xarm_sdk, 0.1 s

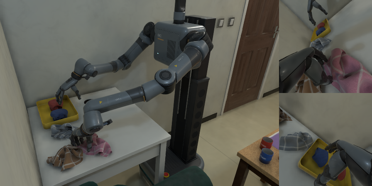R 682 -191 891, 3 0 -100, 100 0 3, 96, tips 17 -12 122, 29 104 124, 6 106 125, -18 105 121. L 704 147 808, 6 -1 -100, -31 95 -3, 50, tips 17 -14 124, 27 -80 125, 6 -80 124, -16 -80 121. Base. Camera 859 927 1477, -45 -77 -46, -86 51 0
right.set_servo_cartesian([681.6, -190.6, 891.4, 178.4, -0.1, 89.8])
right.set_gripper_position(850)
right.move_thumb(17.2, -11.7, 121.9)
right.move_index(28.9, 104.3, 124.0)
right.move_middle(5.6, 105.8, 124.8)
right.move_ring(-17.8, 105.0, 121.1)
left.set_servo_cartesian([704.4, 146.9, 807.5, -178.3, 3.4, -162.0])
left.set_gripper_position(441)
left.move_thumb(16.7, -13.5, 123.7)
left.move_index(26.5, -79.8, 124.9)
left.move_middle(5.6, -80.0, 124.1)
left.move_ring(-15.6, -80.3, 120.9)
base.move(0.0, 0.0, 0.0)

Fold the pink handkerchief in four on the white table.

right.set_servo_cartesian([681.5, -190.7, 891.5, 178.4, -0.1, 89.8])
right.move_thumb(17.2, -12.1, 122.8)
right.move_index(28.6, 104.6, 124.3)
right.move_middle(5.6, 105.9, 124.8)
right.move_ring(-17.7, 105.1, 121.1)
left.set_servo_cartesian([704.6, 146.9, 805.3, -178.3, 3.4, -162.0])
left.set_gripper_position(444)
left.move_thumb(16.8, -13.1, 123.8)
left.move_index(26.4, -79.4, 124.9)
left.move_middle(5.6, -80.9, 124.7)
left.move_ring(-15.8, -80.1, 120.8)
